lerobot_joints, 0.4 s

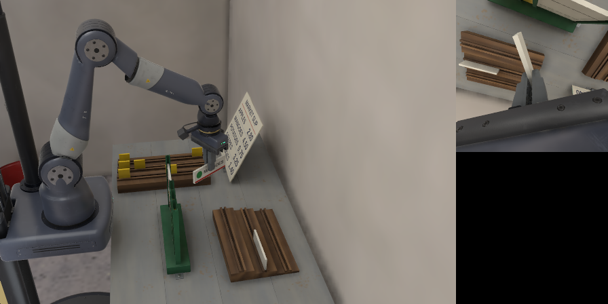R joints -4 26 92 0 61 -32, 478 27 259, 0 0 -100, -58 82 0, 5. Torso joints 533. Base. Camera 295 -1202 1135, 16 82 -55, 98 -18 2
{"j1.pos": -3.7, "j2.pos": 26.5, "j3.pos": 91.8, "j4.pos": 0.1, "j5.pos": 61.5, "j6.pos": -31.7, "grip.pos": 4, "t1.pos": 533.2, "forward.pos": 0.0, "left.pos": 0.0, "turn_left.pos": 0.0}

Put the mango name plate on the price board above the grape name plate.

{"j1.pos": -6.2, "j2.pos": 17.9, "j3.pos": 96.7, "j4.pos": -0.1, "j5.pos": 65.1, "j6.pos": 15.5, "grip.pos": 0, "t1.pos": 533.1, "forward.pos": 0.0, "left.pos": 0.0, "turn_left.pos": 0.0}
